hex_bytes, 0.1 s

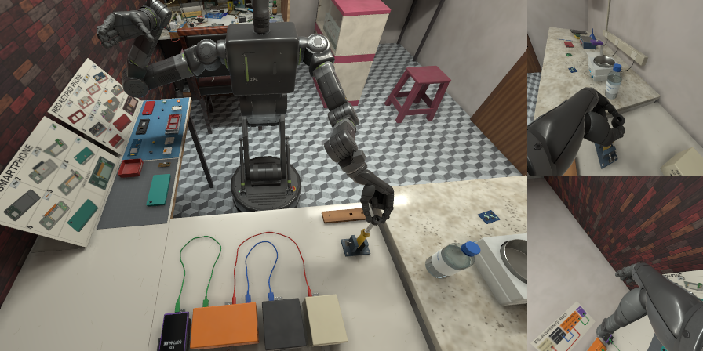R -388 283 718, 35 13 -93, -89 -26 -37, 96, tips 15 -12 123, 21 106 124, 4 106 125, -13 107 122, -28 104 102. L 299 607 314, -5 68 -73, -100 0 6, 10, tips 16 -30 124, 15 -65 126, 7 -43 68, -10 -41 61, -22 -40 55. Base. Camera 798, -2 79 61, 100 2 0

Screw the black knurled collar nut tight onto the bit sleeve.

8008008008008008000008008008008008008008008008008008008008008008007E27FA81D7F17C67F2FFF800800800800800800800800800800800800800800800800800800
